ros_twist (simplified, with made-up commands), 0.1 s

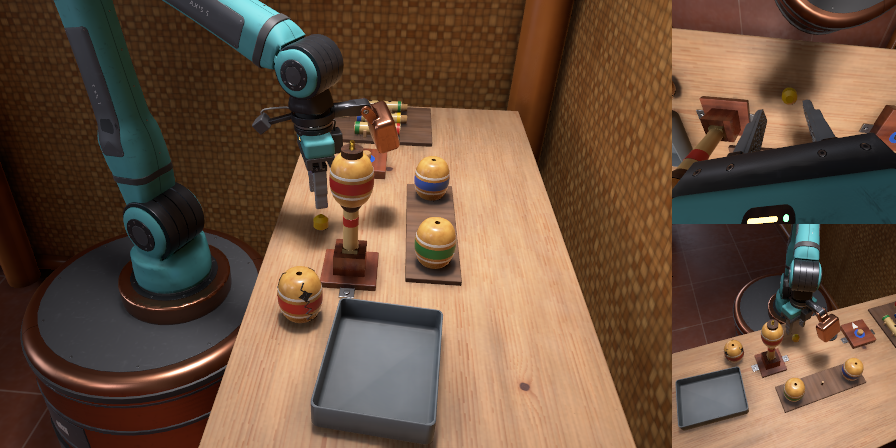R 379 -262 79, 4 -4 -100, -5 100 -4, 52. Camera 280 -1140 616, 12 82 -56, 99 -15 0

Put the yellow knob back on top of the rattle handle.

twist: {linear: {x: 0.013, y: 0.009, z: -0.055}, angular: {x: 0.06, y: 0.10, z: 0.11}}
gripper: {position: 0.052}
